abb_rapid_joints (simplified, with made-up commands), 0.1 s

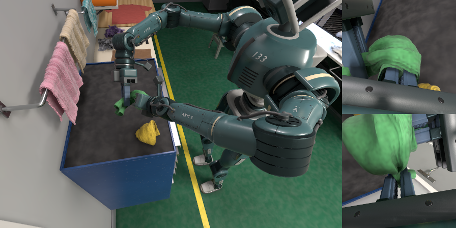R joints 95 19 -91 70 -65 58 -156, 573 44 1157, 11 63 -77, -41 73 54, 7. L joints 117 34 -132 108 58 -2 -174, 526 16 1133, 43 -73 -52, -81 -6 -58, 4. Torso joints 503. Base. Camera 506 489 1639, -14 -60 -79, -98 18 4
T_ROB_R: MoveAbsJ [95.2,18.8,-91.1,70.4,-64.6,57.9,-156.2], v10, fine, tool0;
T_ROB_R: g_MoveTo 6.8;
T_ROB_L: MoveAbsJ [117.4,33.5,-132.3,107.6,57.6,-1.8,-173.6], v10, fine, tool0;
T_ROB_L: g_MoveTo 4.1;
Set_torso [502.8];
Set_base [0.0,0.0,0.0];

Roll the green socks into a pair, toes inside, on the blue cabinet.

T_ROB_R: MoveAbsJ [94.5,17.7,-91.1,68.9,-63.8,59.7,-157.6], v80, fine, tool0;
T_ROB_R: g_MoveTo 6.5;
T_ROB_L: MoveAbsJ [117.8,33.2,-133.0,107.4,56.5,-0.9,-173.6], v30, fine, tool0;
T_ROB_L: g_MoveTo 4.0;
Set_base [-0.1,-0.2,0.0];
